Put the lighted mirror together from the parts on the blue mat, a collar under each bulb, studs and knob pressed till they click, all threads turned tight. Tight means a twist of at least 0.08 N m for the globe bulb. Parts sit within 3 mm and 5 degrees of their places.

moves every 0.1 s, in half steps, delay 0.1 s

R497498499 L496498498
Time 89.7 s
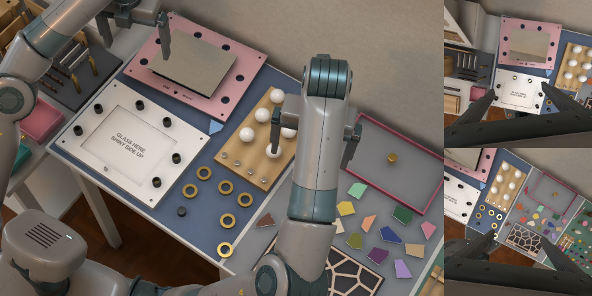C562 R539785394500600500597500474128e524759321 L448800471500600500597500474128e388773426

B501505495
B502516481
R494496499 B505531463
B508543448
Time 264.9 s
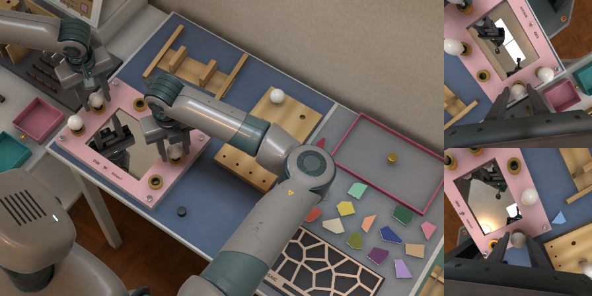C562 R466849429500600500585500553047e538786383 L415850467501600500424501435047e333757458

R500498497500366500500 L500498497500386500500e507494501
R501498499500366500500 L500498497499386501500
R501498499501366501500e503486500 L500498497500386500500
R501498499501366501500 L501496499500386500500
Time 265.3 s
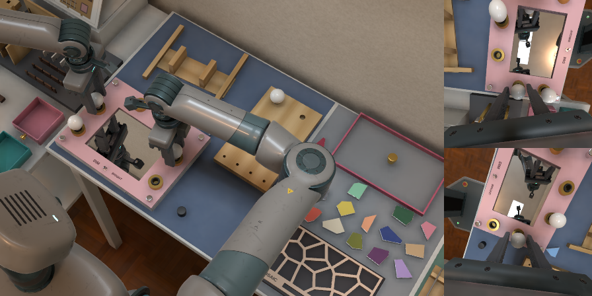C562 R466849429500600499527501596047e537785383 L415850467500600500476500403047e334756458

R500498497501366501500 L500498497500386500500
R501498496500366500500 L500498497500386500500e509496502
R501498496500366500500 L500498497500386500500
R501498499500366500500 L503496497500386500500
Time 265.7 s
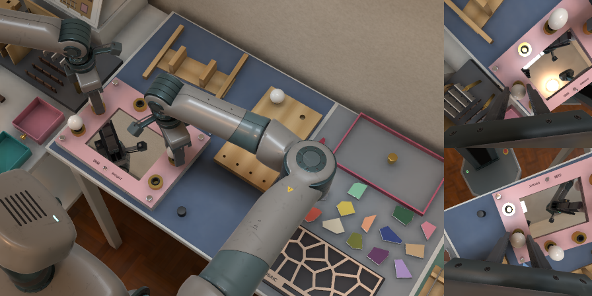C562 R466849429500600499447501585047e538783383 L415850467500600500545500411047e334757458

R501498499501374501500 L501498496500392500500e509496502
R501498499501414501500 L500498497500424500500
R500498497500464500486 L500498497500470500485
R500498497500534500500 L500498497500530500500
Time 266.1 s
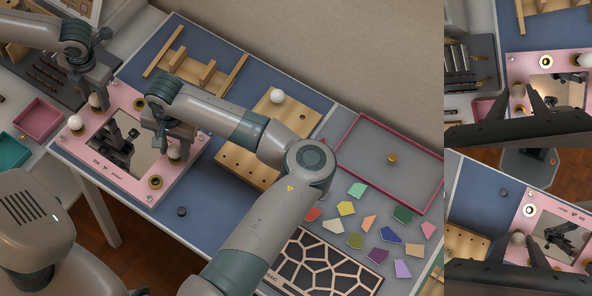C562 R466849429500600499405500532037e538781383 L415850467500600500587500450046e335755458

R500498497500588500500 L501498499500576500500
R500498497500622500500e501506499 L501498499500604500500e501502501
R500498497500632500500 L501498499500612500500
R500498497500634500500 L501498499500614500500
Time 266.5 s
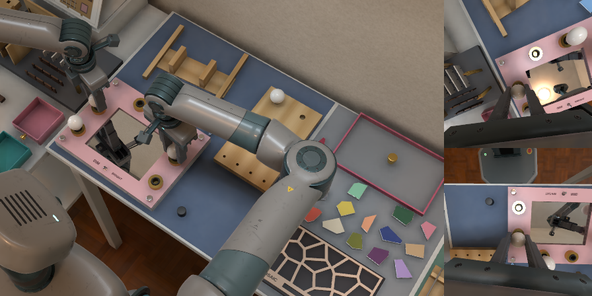C562 R466849429500600499435500576037e538782383 L415850467500600500556500417036e334756458

R500498497500634500500 L501498499500614500500
R500498497500634500500 L501498499500614500500e501504501
R500498497500634500500 L501498499500614500500
R500498497500634500500e496508502 L501498499500614500500
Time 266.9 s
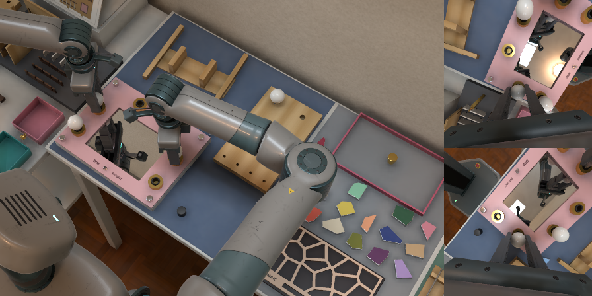C562 R466850429499600500513500599037e538784383 L415850467500600500488500401036e334757458

R500498497500634500500 L501498499500614500500
R500498497500634500500 L501498499500616500500e501502501
R500498497500634500500 L500498500500616500500
R500498497500634500500e496510502 L500498500500614500500
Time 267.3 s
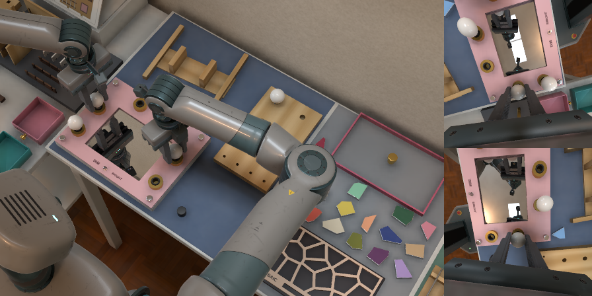C562 R466850429500600500582500557037e538786383 L415850467500600500426500433036e334757458

R500498497500634500500 L500500500500614500500
R501498499500634500500 L500500500501614499500e501504501
R501498499500634500500 L501500499501614499500
R501498499500634500500 L501500499501614499500
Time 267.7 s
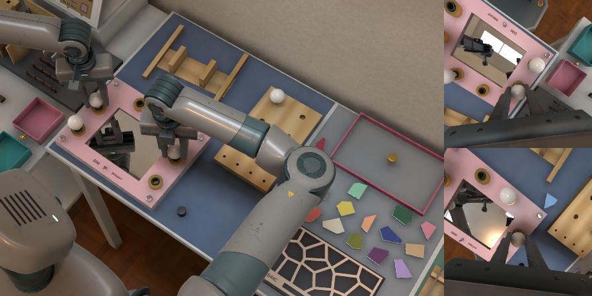C562 R466850429500600500597500477037e537788383 L415850467500600500400500498036e333758458

R501498499500634500500 L501500499500614500500e506504503
R501498499500634500500e497512500 L501500499500614500500
R501498499500634500500 L501500499500614500500
R501498499500634500500 L501500499501614499500
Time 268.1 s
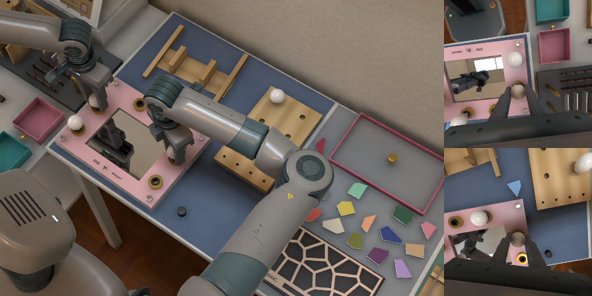C562 R466850429500600500549500413037e537791383 L415850467500600499423500564036e334758458

R501498499500626500500 L501500499501608499500e501506501
R501498499500588500500 L501500499500576500500
R501498499500536500510 L501500499500532500511
R500498497500468500500 L501498499500472500500
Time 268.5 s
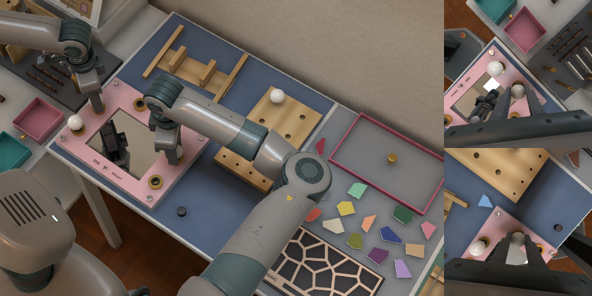C562 R466850429500600500483500401037e536794383 L415850467500600500471500596036e333759458

R500498497500412500500 L501498499500424500500e504500501
R498500496500378500500 L500498497500396500500
R501498496500368500500 L500498497500386500500e500496500
R501498496500366500500 L500498497500386500500
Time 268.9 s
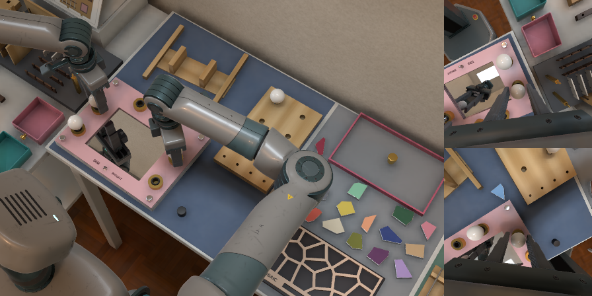C562 R466850429500600500535500406047e536792383 L415850467500600499432501573047e334759458

R501498499500366500500e506480500 L500498497500386500500
R500498497500366500500 L501496499500386500500
R500498497500366500500 L500496497500384500500e507494501
R500498497500366500500 L500498497501384501500
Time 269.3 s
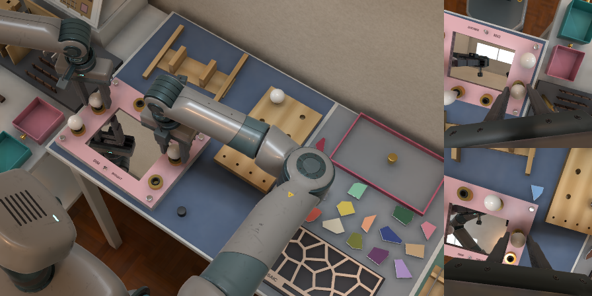C562 R466850429500600500593500463047e537789383 L415850467501600500401501511047e333759458

R501498499500366500500 L500498497501386501500
R501498499500366500500 L501498499500386500500e504496501
R500498497500366500500 L501498499500386500500
R500498497500366500500 L500498497500386500500
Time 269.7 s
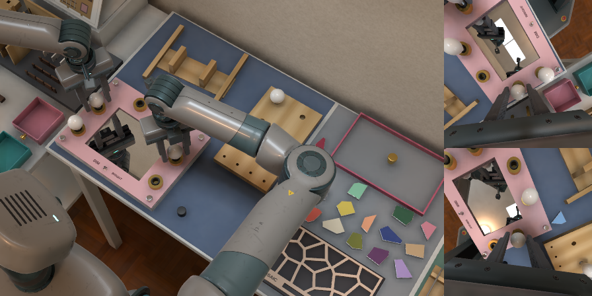C562 R466850429500600500590500544047e538787383 L415850467501600500418501443047e334758458

R500498497500366500500e503486500 L500498497500386500500
R501498499500366500500 L500498497500386500500
R501498499500366500500 L500498497500386500500e511494502
R500498497500366500500 L500498497500386500500
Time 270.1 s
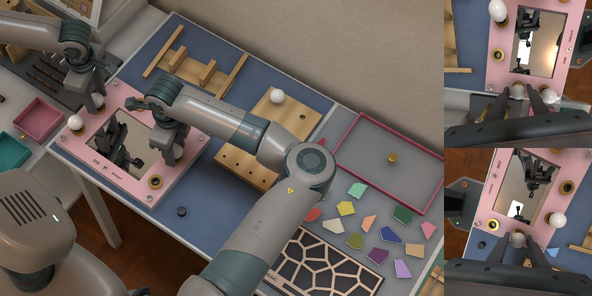C562 R466850429500600500527500596047e538784383 L415850467500600501476501403047e334757458

R501498496500366500500 L501496499500386500500
R501498496501366501500 L501496496500386500500e509496502
R500498497501366501500 L500498497500386500500
R501498499500366500500 L500498497500386500500
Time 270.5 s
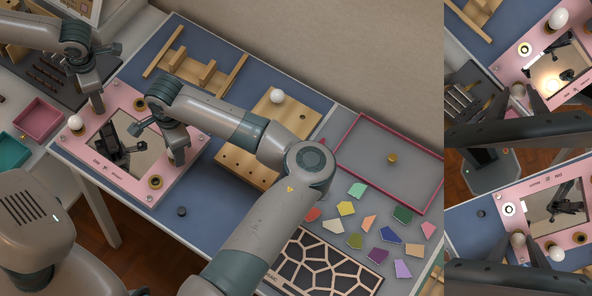C562 R466850429500600499447500585047e538783383 L415850467500600500545500411047e334757458

R501498499500374500500 L500498497500392500500e504498501
R501498499500414500500 L501498499500424500500
R500498497500458500500
hold
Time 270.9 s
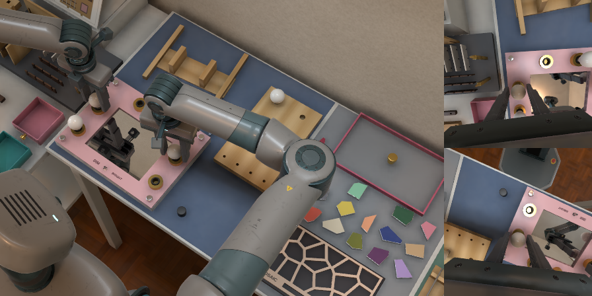C562 R466850429500600499406501533047e538782383 L415850467500600500587500450047e335756458

L500496497
L500496497500500500500
R500498497501508501486 L500498497500506500486
R500498497501546501500e500498500 L500498497500540500500
R500498497500590500500 L500498497500578500500
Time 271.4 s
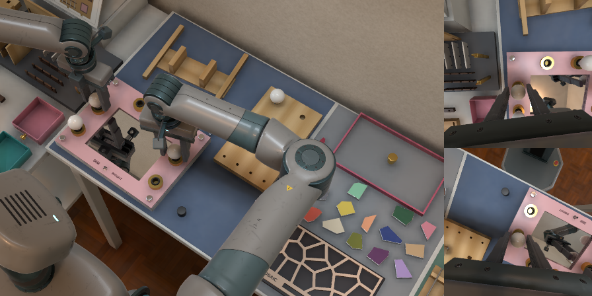C562 R466850429500600499405501532037e537782383 L415850467500600500587500451040e335756458

R500498497500620500500 L500498497500604500500e501504501
R500500497500632500500 L500498497500612500500
R501500499500634500500 L500498497500614500500
R501500499500634500500 L500498497500614500500e501504501
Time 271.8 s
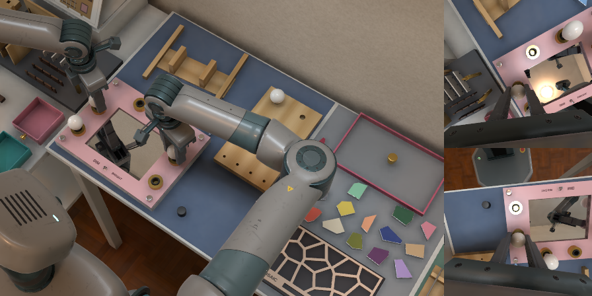C562 R466850429500600500443500582037e538782383 L415850467500600500548500413036e334756458

R501500499500634500500 L500498497500614500500
R501500499500634500500 L500498497500614500500
R501500499500634500500e500508500 L500498497500614500500e501502501
R500500497500634500500 L500498497500614500500
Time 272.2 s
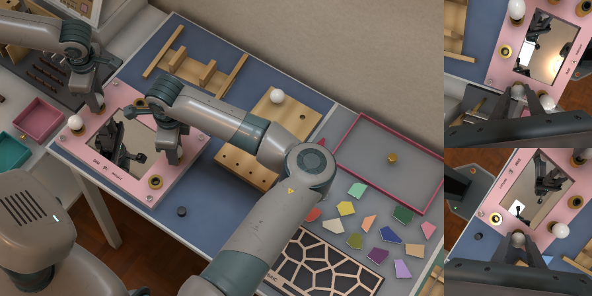C562 R466850429499600500523500597037e538785383 L415850467500600500480500402036e334757458

R500500497500634500500 L500498500500614500500
R500500497500634500500 L500498500500616500500e501502501
R500500497500634500500 L500500500500616500500
R500500497500634500500 L500500500503614500500
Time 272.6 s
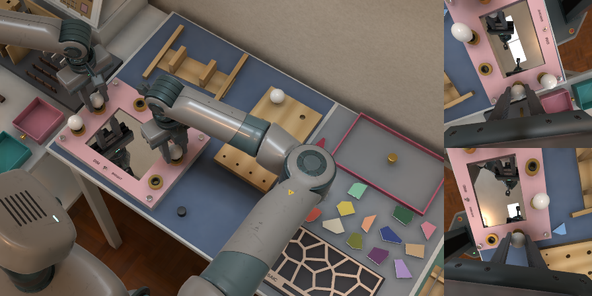C562 R466850429500600500588500548037e538786383 L415850467501600500420500440036e334758458

R500500497500634500500 L500500500501614499500e501506501
R500500497500634500500 L500500500501614499500
R500500497500634500500e497512500 L501500499500614500500
R500500497500634500500 L501500499501614499500
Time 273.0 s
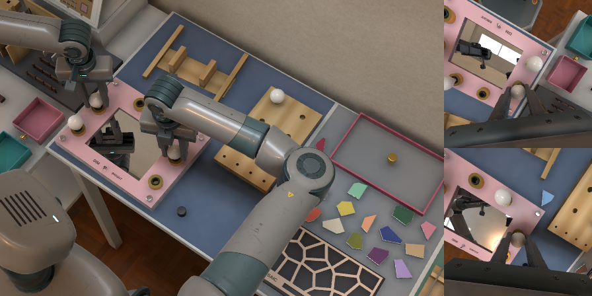C562 R466850429500600501594500467037e537789383 L415850467500600500400500507036e333758458

R500500497500634500500 L501500499501614499500e504500501
R500500497500634500500 L501500499501614499500
R500500497500634500500 L501500499500614500500
R500500497500626500500 L501500499500608500500
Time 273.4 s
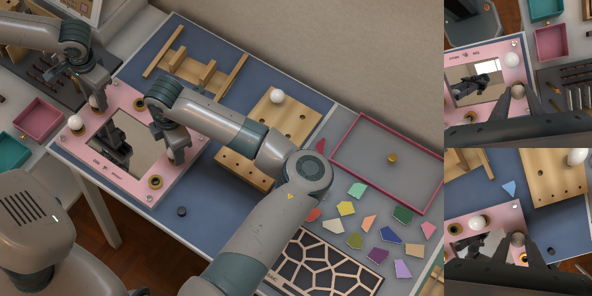C562 R466850429501600500539500408037e537791383 L415851467500600500429500570036e333758458

R500500497500588500500 L501500499500576500500
R500498497500536500511 L501500499500532500510
R500498497500466500500e503490500 L501498499500472500500e504496501
R500498497500412500500 L501498499500424500500
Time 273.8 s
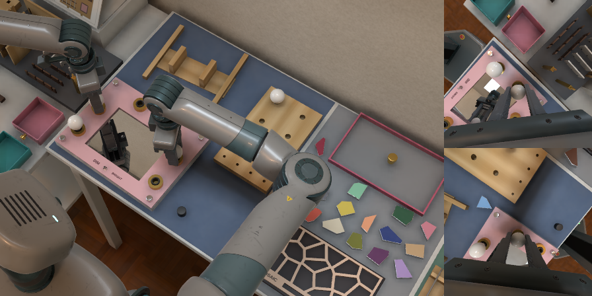C562 R466851429501600500484500401048e536794383 L415851467500600499470501595047e333760458

R501498499501378501500 L501496499500396500500
R500498497499368501500 L500498497500386500500e504498501
R501498499500366500500 L500498497500386500500
R501498499500366500500 L501498499500386500500
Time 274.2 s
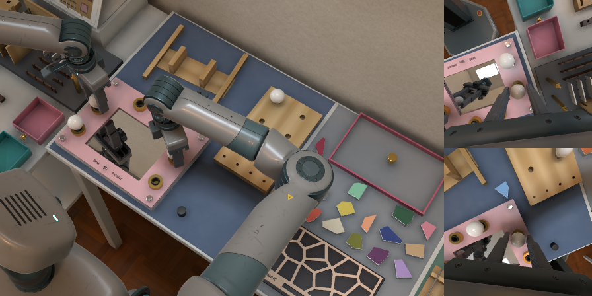C562 R466851429500600500544500410048e537792382 L415851467500600499426501567046e333759458

R500498497500366500500 L501498499500386500500e504496501
R500498497500366500500 L500498497501384501500
R500498497500366500500 L500498497501384501500
R503498497500366500500e501482501 L500498497501386501500e504496501
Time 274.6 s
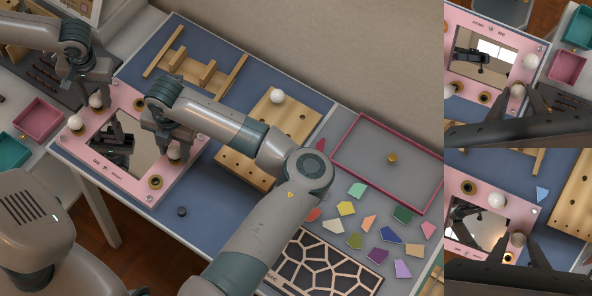C562 R466851429500600500599500483048e537788383 L415851467500600500400500493046e334758458

R501498499500366500500 L501498499500386500500
R501498499500366500500 L503496497500386500500
R500498497500366500500 L501496496500386500500e504496501
R500498497500366500500 L500498497500386500500
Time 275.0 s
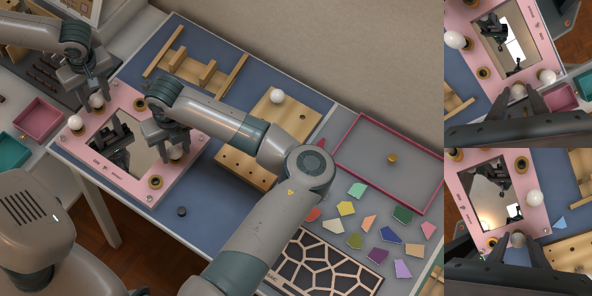C562 R466851429500600500585500553048e538786383 L415851467500600500423500436046e334758458

R500498497500366500500 L500498497500386500500
R500498497500366500500 L500498497500386500500e509498502
R500498497501366501500 L500498497500386500500
R500498497501366501500 L500498497500386500500
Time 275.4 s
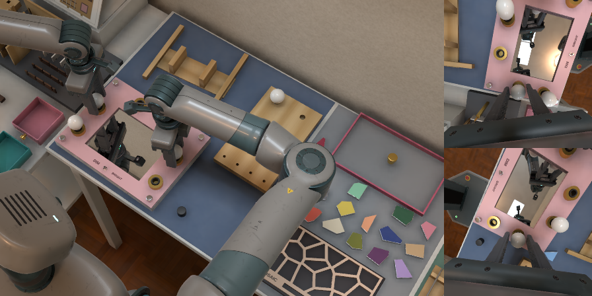C562 R466851429500600499517501599048e537784383 L415851467500600500484500401046e334758458

R503498497500366500500e500488500 L500498497500386500500e507496501
R503498497500366500500 L501498499500386500500
R501498499500366500500 L501496499500386500500
R500498497500374500500 L500498497500392500500e511496502
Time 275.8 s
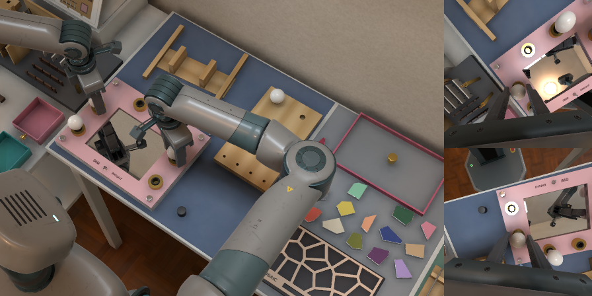C562 R466851429500600499438501579048e538782383 L415851467500600500553500415046e334757458

R500498497500414500500 L500498497500424500500
R500498497501464501485 L500498497500468500486
R500498497501534501500 L501496499500528500500
R500500497500588500500e500502500 L500496497500576500500
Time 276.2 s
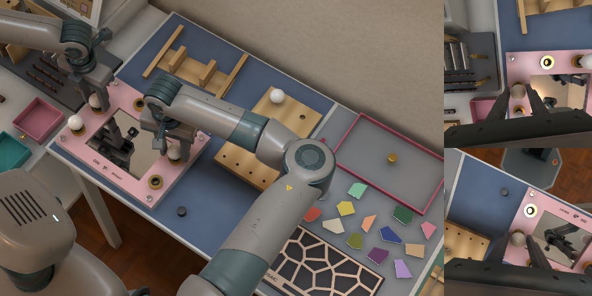C562 R466850429500600499405501532046e537782383 L415851467500600500587500451036e335756458

R500500497500622500500 L501498499500604500500
R500500497500632500500 L501498499500614500500e506504503
R500500497500634500500 L501496499500614500500
R500500497500634500500 L501496499500614500500
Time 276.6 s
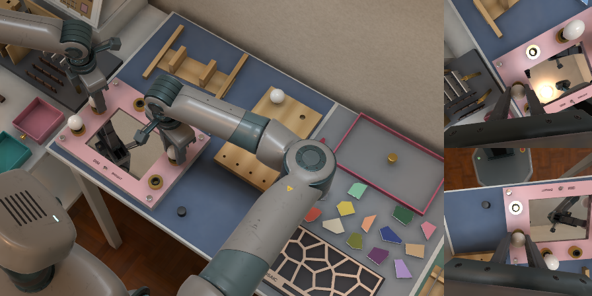C562 R466851429500600500443500582037e538782383 L415851467500600500549500413036e335757458

R500500497500634500500 L501496499500614500500e501504501
R500500497500634500500 L501496499501614499500
R500500497500634500500 L501496499501614499500e500500500
R500500497500634500500 L501496499500616500500
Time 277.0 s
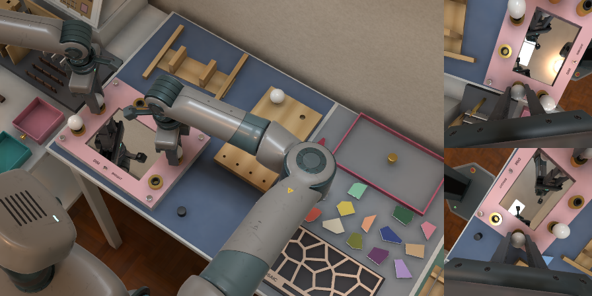C562 R466851429500600500523500597037e538784383 L415851467500600500480500402036e334757458

R500500497500634500500 L501496499500616500500
R500500497500634500500e499512499 L501496499500614500500e501504501
R500500497500634500500 L501496499501614499500
R500500497500634500500 L501496499501614499500
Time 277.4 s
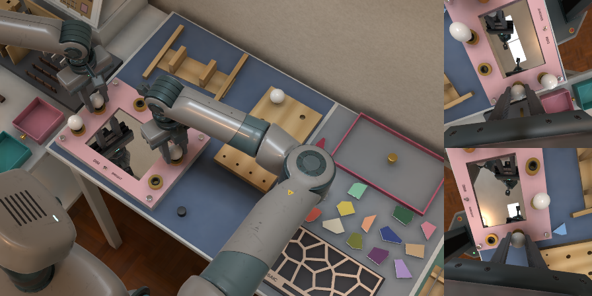C562 R466851429500600500592500539037e538787383 L415851467500600500415500447036e334758458

R500500497500634500500 L501496499501614499500e500500500
R500500497500634500500 L501496499500614500500
R500500497500634500500e497514500 L501496499500614500500
R500500497500634500500 L501496499501616499500
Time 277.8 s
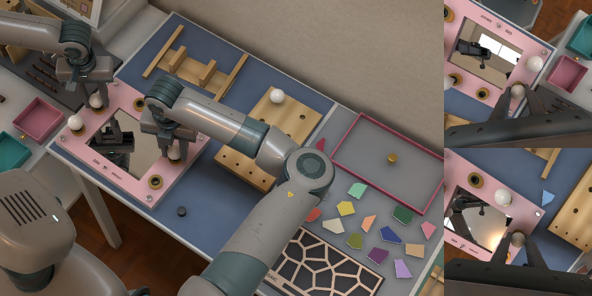C562 R466851429500600500594500467037e537789383 L415851467500600500400500506036e334758458

R500500497500634500500 L501496499501616499500e501504501
R500500497500632500500 L501496499501614499500
R501500499500616500500 L500498497500600500500
R501498499500598500500 L498498496500584500500e504500501
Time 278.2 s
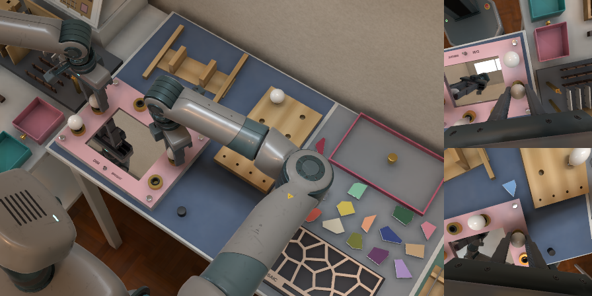C562 R466851429500600500540500408038e537792383 L415851467501600500428501570037e334759458

R501498499500578500500 L498498496500568500500
R500498497500564500500 L500498497500554500500
R499498499500540500500 L500498497500534500500
R499498499503520500500 L501498499500518500500
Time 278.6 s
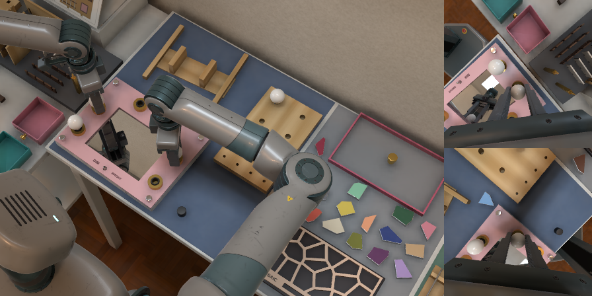C562 R467851429500600499489500401038e536794382 L415851467501600500465501594037e333759458

hold
hold
R501498499 L500498497
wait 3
R501498499500502500500 L498498496
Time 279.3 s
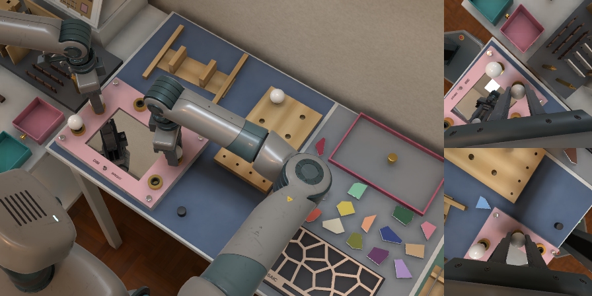C562 R466851429500600500481500402037e536795382 L415851467501600499472501596036e333759458

hold
hold
R501498499500502500516 L498498496500500500516
hold
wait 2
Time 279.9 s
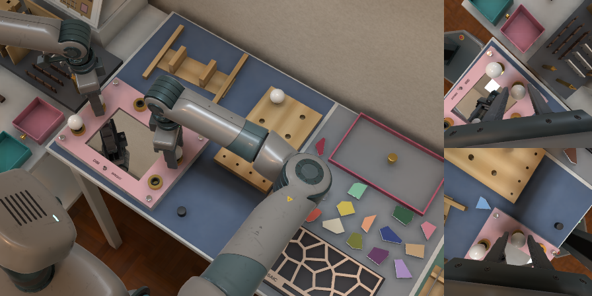C562 R466851429500600500480500402053e536795382 L415851467501600499472501596052e333759458

R500494497500498500500 L501492499501496501500
R500466497500490500500 L501460499501470501500
R505436497500482500500 L505426497500440500500
R529424488500472500500e528438490 L526410489500410500500e518452498
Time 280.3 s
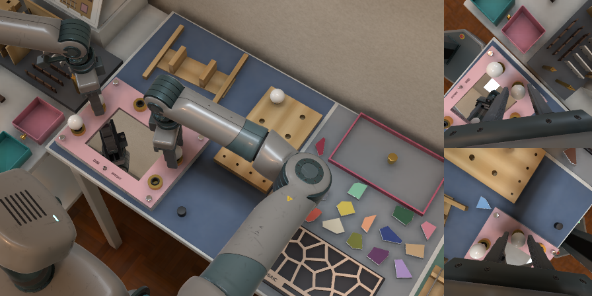C562 R466850429500600500482500402053e536794383 L415849467500600500467500594052e333759458

R558434477500468500500e554424470 L554420479500394500500e550448507
R587458468500466500500e572440446 L589448470499386501500e589452518
R603480466501466501500e577468435 L610476464499386501500e613464523
R608494463500466500500 L618496461500388500500e626472521
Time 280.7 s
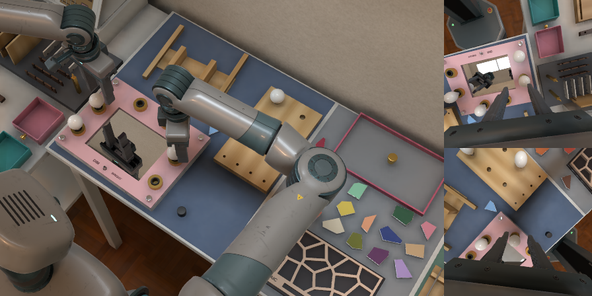C562 R475838426501600500501500400053e544782378 L423836464501600500419501559052e340750458

R610498461500466500500 L622504459500390500500e633476517
R611498460500468500500 L624506458500390500500e635480511
R614500460500468500500 L625506456501392499500e639484504
R614500460499468499500 L627506458501392499500e639486495
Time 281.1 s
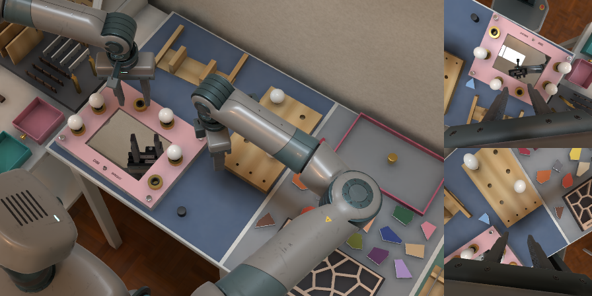C562 R495837420500600501522501402053e558781364 L445836458500600500400500493052e363744462

R614500460499468499500 L627506458501392499500e638486487
R613500461499468499500 L625504459500392500500e636490480
R613500461500468500500 L624504458501392499500e634492473
R613500461500466500500 L624506458501392499500e633496466
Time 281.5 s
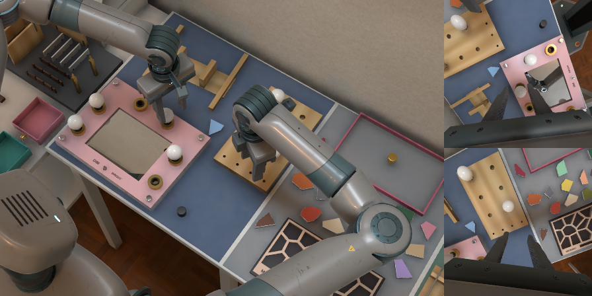C562 R515838413500600500541500409053e568781347 L468837450500600500426500432052e388741459

R613500461501466499500 L624506458501392499500e632498457
R613500461501468499500 L625506459500392497500e630502450
R611500463500468497500 L624506461501392499500e626508443
R611498463499468499500 L624504461501392499500e623512438
